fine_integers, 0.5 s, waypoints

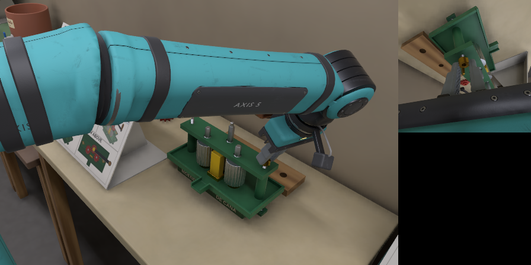R 543 26 154, -4 43 -90, -99 10 9, 17. Base. Camera 88 -318 591, 51 64 -57, 80 -60 4
54256,2583,15444,-18753,21166,5223,1668,0,0,0

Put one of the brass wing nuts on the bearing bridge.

54174,2584,14956,-13850,24048,4264,0,0,0,0
